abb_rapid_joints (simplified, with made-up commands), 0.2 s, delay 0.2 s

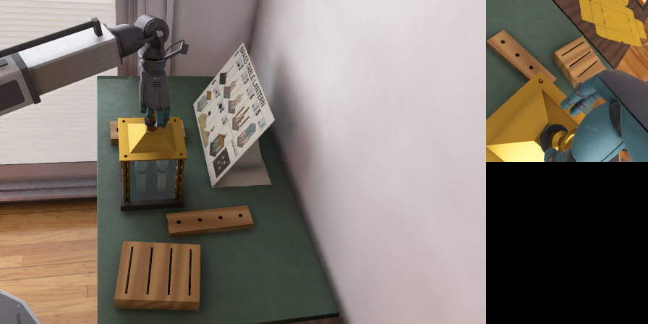R joints -12 99 184 -18 -104 103, 700 100 1079, 2 32 -95, -7 -94 -32, 54, tips 15 13 122, 23 82 123, 6 82 123, -8 31 77, -18 31 69. Torso joints 697. Base. Camera 387 -916 1906, 38 64 -67, 91 -39 15
MoveAbsJ [-12.3,99.3,184.3,-17.8,-104.3,102.7], v10, fine, tool0;
g_MoveTo 54.0;
Set_thumb [15.0,12.7,121.9];
Set_index [23.4,81.7,122.9];
Set_middle [6.0,81.6,122.5];
Set_ring [-8.2,31.5,77.3];
Set_little [-17.8,31.0,68.9];
Set_torso [696.8];
Set_base [0.0,0.0,0.0];

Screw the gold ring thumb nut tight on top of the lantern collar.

MoveAbsJ [-9.7,99.4,184.1,-17.7,-101.9,95.7], v100, fine, tool0;
Set_thumb [14.9,12.8,121.9];
Set_index [23.9,81.2,122.8];
Set_middle [6.0,81.5,122.5];
Set_ring [-8.2,31.5,77.8];
Set_little [-17.7,31.8,69.8];
